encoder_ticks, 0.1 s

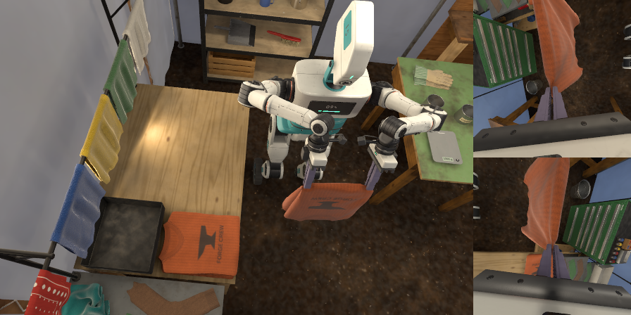R joints 137 29 -104 82 -71 90 -39, 537 -157 1233, 42 0 -91, 91 0 42, 6. L joints 123 18 -83 75 -85 102 -32, 537 79 1232, 42 1 -91, -91 0 -42, 6. Torso joints 349. Base. Camera 983 -475 2304, -45 5 -89, -1 100 6
3606,2382,867,2983,1241,3073,1599,6,3452,2249,1104,2905,1085,3208,1689,6,349,0,0,2048

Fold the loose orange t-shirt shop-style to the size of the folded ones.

3606,2386,868,2987,1240,3073,1598,4,3452,2246,1103,2902,1084,3209,1690,4,349,0,0,2064
